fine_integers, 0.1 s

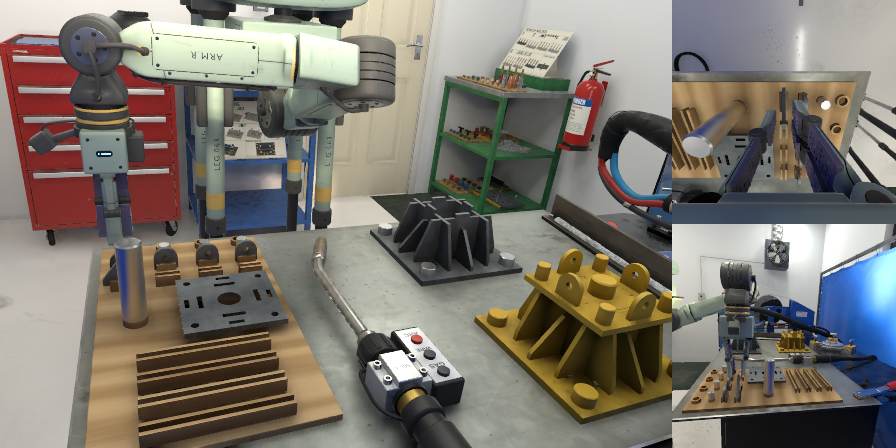R 563 -350 117, 0 0 -100, -100 1 0, 20. Base. Camera 1265 -314 432, -84 36 -40, 36 93 8
56251,-34956,11675,22080,-22324,71,1998,0,0,0

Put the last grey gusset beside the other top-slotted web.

56261,-34938,11484,22085,-22306,76,2001,6,0,1
